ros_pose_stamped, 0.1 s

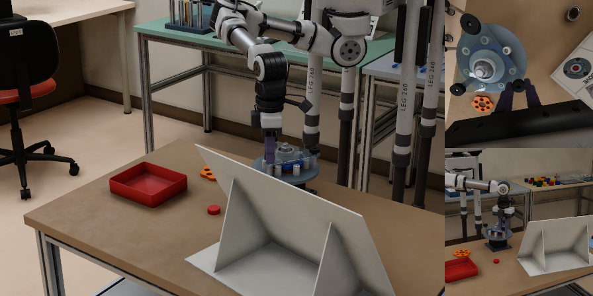R 722 34 922, 0 0 -100, 81 58 0, 24. Base. Camera 2000 778 1591, -75 -52 -40, -56 83 -1
pose: {position: {x: 0.7224, y: 0.0335, z: 0.9217}, orientation: {x: -0.458, y: -0.889, z: 0.000, w: 0.001}}
gripper: {position: 0.0240}
base: {forward: 0.0000, left: 0.0000, turn_left: 0.000}

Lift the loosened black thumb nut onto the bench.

pose: {position: {x: 0.7212, y: 0.0334, z: 0.9226}, orientation: {x: -0.191, y: -0.982, z: 0.000, w: 0.001}}
gripper: {position: 0.0000}
base: {forward: -0.0001, left: -0.0001, turn_left: 0.000}
